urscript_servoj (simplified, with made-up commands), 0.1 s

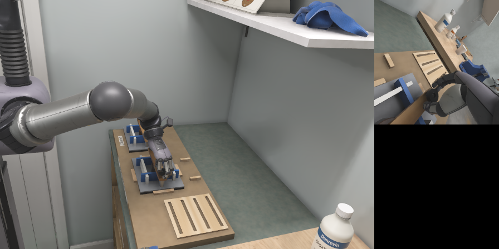R joints 124 32 48 113 88 90 -34, 458 -156 95, 0 0 -100, 25 -97 0, 33, tips 12 16 105, 20 62 105, 5 62 105, -8 34 55. Torso joints 731. Base. Camera 236 -925 679, 31 84 -45, 95 -31 9
servoj([2.1721, 0.5518, 0.8319, 1.9724, 1.5436, 1.5711, -0.5849])
rq_move(149)
set_thumb([0.012, 0.016, 0.105])
set_index([0.020, 0.062, 0.105])
set_middle([0.005, 0.062, 0.105])
set_ring([-0.008, 0.034, 0.055])
set_torso([0.731])
set_base([0.000, 0.000, 0.0000])

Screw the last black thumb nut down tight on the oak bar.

servoj([2.2785, 0.7350, 0.7465, 2.2049, 1.2054, 1.3175, -1.0366])
set_index([0.020, 0.063, 0.105])
